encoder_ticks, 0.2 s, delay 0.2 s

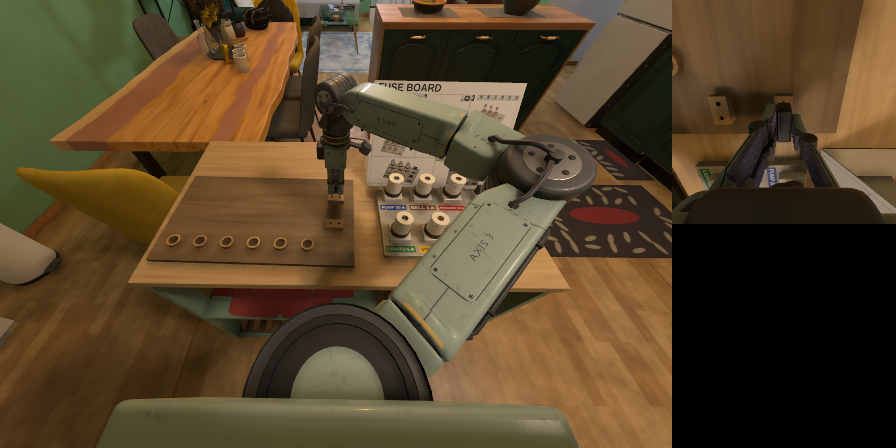R joints 53 104 -87 106 -76 89 144, 709 7 78, 0 0 -100, 100 -3 0, 17. Torso joints 596. Base. Head 1 53. Camera 230 1 536, 60 1 -80, 1 -100 0
2655,3231,1055,3251,1185,3057,3690,17,596,0,0,2048,2057,2655

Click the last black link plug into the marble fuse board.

2751,3274,1154,3236,1252,3140,3610,0,597,0,0,2048,2057,2655
